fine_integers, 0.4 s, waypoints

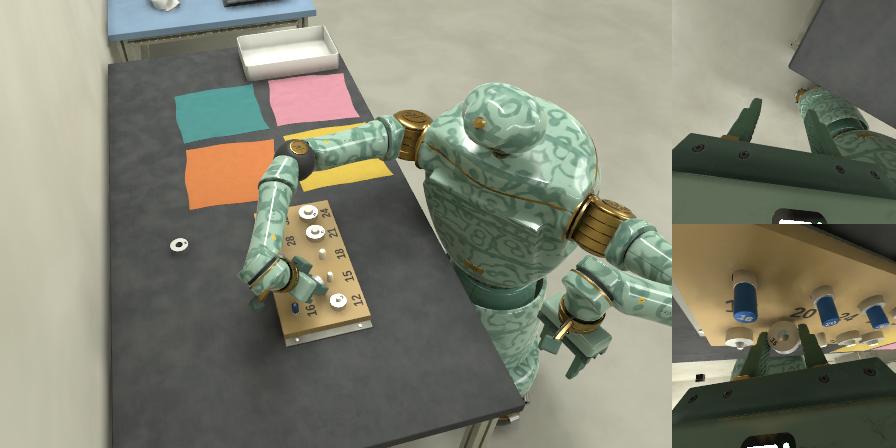R 555 -197 50, -64 5 -77, -7 -100 -1, 38. L 460 300 153, -1 1 -100, -34 -94 -1, 57. Base. Camera 1147 354 1078, -53 -44 -72, -64 77 0
55471,-19680,4983,-29209,999,10551,3804,45992,29969,15266,-30866,5437,201,5743,0,0,0

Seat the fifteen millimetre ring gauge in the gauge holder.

55483,-19698,5340,-29372,401,9743,2804,45983,29969,15266,-30868,5437,203,5743,13,14,3
